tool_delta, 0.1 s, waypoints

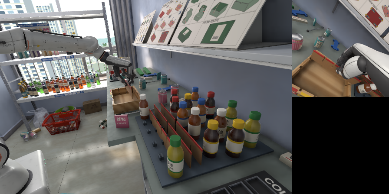R -138 253 849, 15 99 0, 94 -14 32, 0, tips 22 57 176, 34 75 177, 9 75 178, -14 61 79, -31 59 72. Base. Camera 1219, -3 39 92, 100 8 0

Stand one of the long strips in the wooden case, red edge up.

R500499503500500501501t503522491i497492496m499489495r500500500l501500500 B500500500
